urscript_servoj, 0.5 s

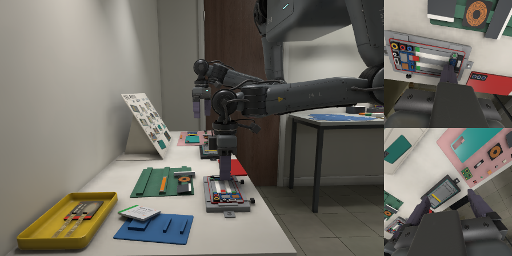R joints -15 7 -6 127 13 -112 25, 329 -251 163, 0 -1 -100, -50 -87 1, 94. L joints -22 6 -17 112 7 -89 10, 288 173 33, 0 -1 -100, -1 -100 1, 0. Torso joints 559. Base. Camera 377 775 273, 0 -99 -17, -100 0 -3
servoj([-0.2531, 0.1214, -0.0980, 2.2108, 0.2340, -1.9580, 0.4326]) # right
rq_move(0) # right
servoj([-0.3824, 0.1123, -0.2899, 1.9566, 0.1223, -1.5560, 0.1789]) # left
rq_move(255) # left
set_torso([0.559])
set_base([0.000, 0.000, 0.0000])

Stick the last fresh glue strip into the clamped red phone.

servoj([-0.3847, 0.1241, -0.2995, 1.9561, 0.1261, -1.5455, 0.1889]) # left
rq_move(233) # left
